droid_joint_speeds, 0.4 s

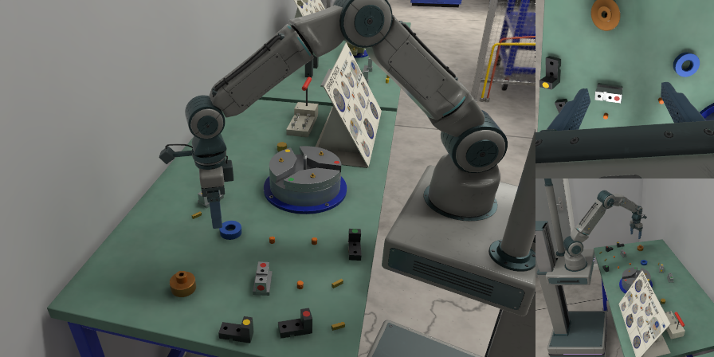R joints -30 38 13 86 -10 57 7, 510 357 1037, 0 0 -100, 62 -78 0, 90. Torso joints 595. Base. Camera -47 1029 1679, 44 -71 -55, -86 -51 -4

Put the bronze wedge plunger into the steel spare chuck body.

[-0.08, 0.30, -0.02, -0.30, -0.04, 0.01, 0.01, 0.19, 0.000, 0.000, 0.000, 0.000]
